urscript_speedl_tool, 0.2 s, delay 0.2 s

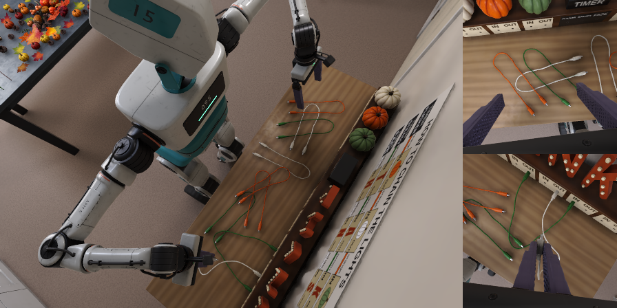R -153 921 -36, 26 97 -4, -17 1 -99, 12. L 213 905 550, 22 97 -14, -54 0 -84, 128. Base. Camera 1123, -8 94 32, 100 9 0

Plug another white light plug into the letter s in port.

speedl(in_tool([0.012, 0.198, 0.188, -0.15, 0.00, 0.57]), a=5) # right
rq_move(254) # right
speedl(in_tool([0.000, 0.000, 0.000, 0.00, 0.00, 0.00]), a=5) # left
rq_move(0) # left
set_base([0.000, 0.000, 0.00])
